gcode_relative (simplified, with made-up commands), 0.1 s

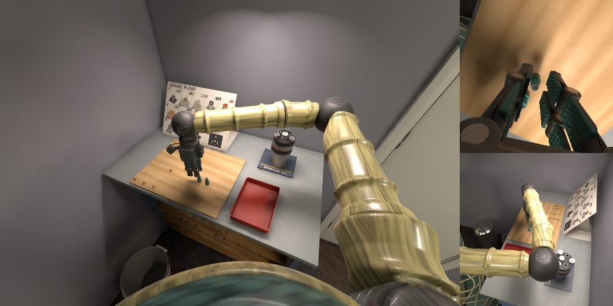R 645 16 964, 0 0 -100, 92 -39 0, 23. Base. Head -13 43. Camera 131 -19 1520, 71 -16 -68, -23 -97 0

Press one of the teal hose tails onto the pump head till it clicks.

G91 G1 X1.0 Y0.2 Z-10.8 A0.4 B0.0 C-1.5 S22.5
